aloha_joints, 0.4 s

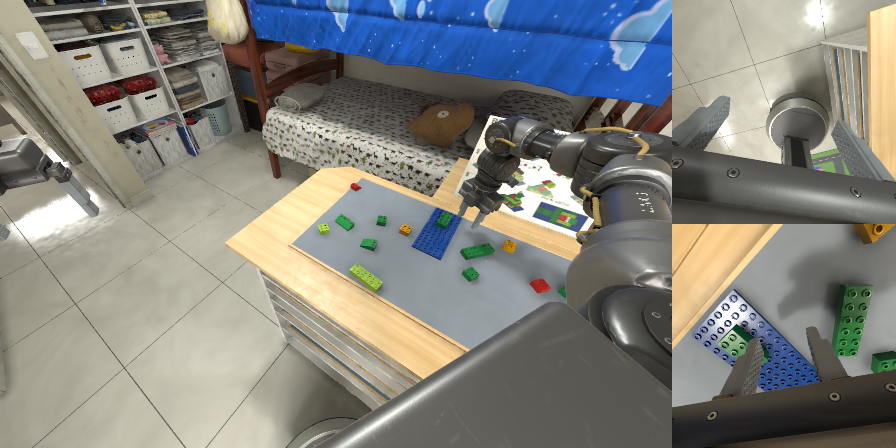R joints 84 68 -100 61 -76 5 -6, 460 -667 79, 0 -1 -100, -100 0 0, 47. L joints 129 20 -129 79 -75 40 142, 591 258 361, 0 0 -100, 0 -100 0, 110. Torso joints 736. Base. Head -26 46. Camera 122 -36 653, 63 -30 -72, -44 -90 0
[2.251, 0.347, -2.246, 1.381, -1.305, 0.696, 2.478, 1.00, 1.471, 1.181, -1.741, 1.062, -1.318, 0.088, -0.103, 0.43, 0.736, 0.000, 0.000, 0.000, -0.451, 0.801]

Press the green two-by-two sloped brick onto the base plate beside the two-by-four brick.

[2.247, 0.350, -2.243, 1.388, -1.302, 0.689, 2.486, 1.00, 1.379, 1.422, -1.623, 1.233, -1.331, 0.054, 0.620, 0.43, 0.738, 0.000, 0.000, 0.000, -0.451, 0.801]
